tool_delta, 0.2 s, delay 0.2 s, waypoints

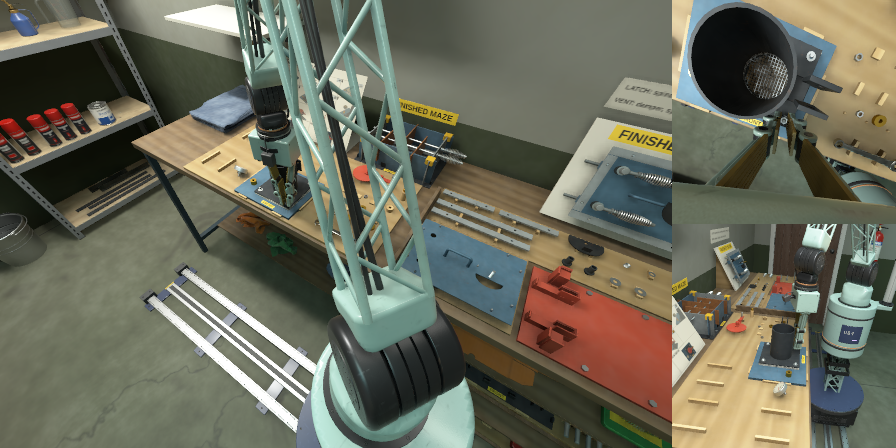R -163 624 674, 0 100 0, 94 0 -33, 12. Base. Camera 678, 0 74 67, 100 0 0

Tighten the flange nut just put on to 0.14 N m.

R500500499500500530488 B501500500
